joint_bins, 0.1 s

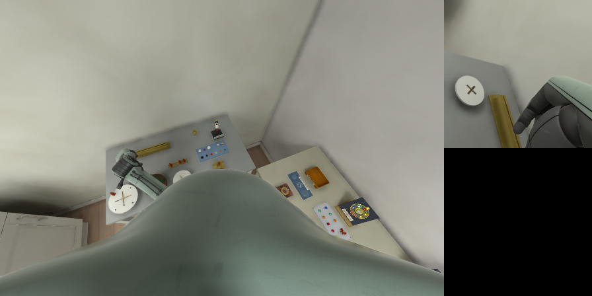R joints -58 12 98 -15 -67 -5, 443 480 958, 30 -9 -95, 53 85 8, 13, tips 19 33 148, 20 79 150, 8 53 89, -13 48 80. Torso joints 765. Base. Camera 96 0 1728, 49 0 -87, -1 -100 0

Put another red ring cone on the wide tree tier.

134 125 132 125 125 131 30 128 128 128 128 128 128 128 128 128 128 128 128 128 128 128 128
